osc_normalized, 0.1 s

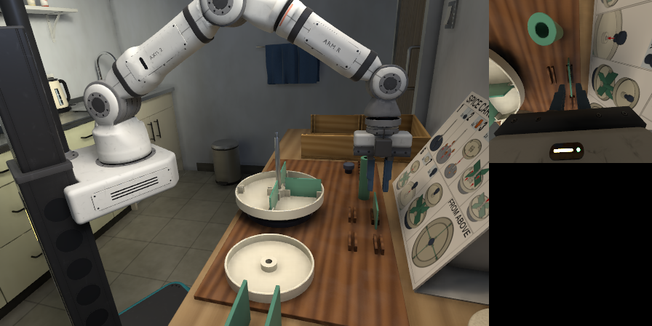R 394 -583 97, -10 -6 -99, 51 -86 0, 20. Base. Camera -226 -860 428, 60 71 -38, 74 -67 -8

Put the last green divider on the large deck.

[-0.004, 0.000, -0.054, -0.001, 0.010, 0.000, 0.64, 0.000, 0.000, 0.000]
